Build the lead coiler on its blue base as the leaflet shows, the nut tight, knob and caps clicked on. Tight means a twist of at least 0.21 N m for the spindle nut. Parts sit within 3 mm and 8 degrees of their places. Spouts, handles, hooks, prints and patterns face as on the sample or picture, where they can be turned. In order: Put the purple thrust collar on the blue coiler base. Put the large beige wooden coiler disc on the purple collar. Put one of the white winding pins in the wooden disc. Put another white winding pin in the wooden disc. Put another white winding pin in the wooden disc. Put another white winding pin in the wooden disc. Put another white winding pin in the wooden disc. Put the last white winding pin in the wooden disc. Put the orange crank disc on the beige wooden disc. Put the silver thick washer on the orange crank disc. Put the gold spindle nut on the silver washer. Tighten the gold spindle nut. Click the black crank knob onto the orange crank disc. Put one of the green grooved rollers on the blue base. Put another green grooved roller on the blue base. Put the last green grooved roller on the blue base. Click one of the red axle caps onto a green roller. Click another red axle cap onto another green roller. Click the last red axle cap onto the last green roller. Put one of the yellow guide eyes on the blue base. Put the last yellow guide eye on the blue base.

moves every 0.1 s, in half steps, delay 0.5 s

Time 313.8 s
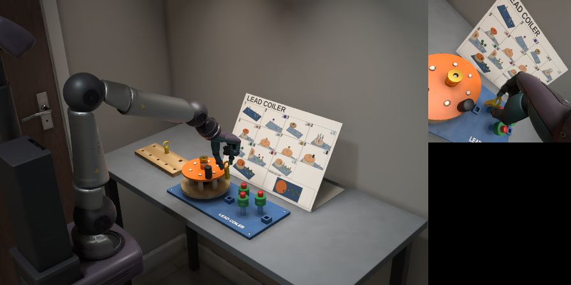C526 R502698609507599492571500570013t515527624i515566625m507545563r490542556l478542551e416605547

hold
hold
hold
hold
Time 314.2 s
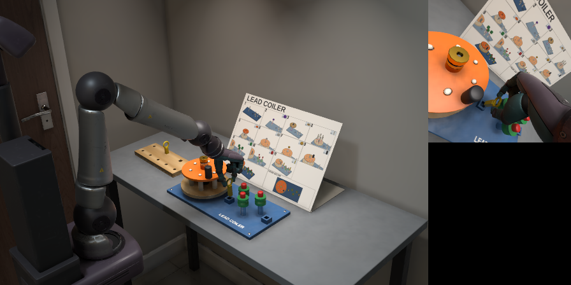C526 R502708607507599492571501571013t515527624i515566625m507545563r490542556l478542551e421606550

R498502501498498500500t500511497r500501500
R497504503496496501500
R497506503
R498508501
R498510500
R499514498
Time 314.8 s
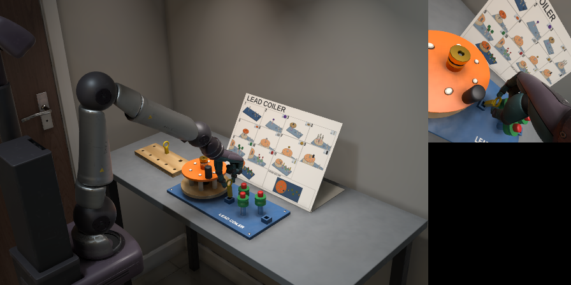C526 R502709608507599492570501571013t515527624i515566625m507545563r490542556l478542551e421606550

hold
hold
hold
R500500498t500508498i501492498
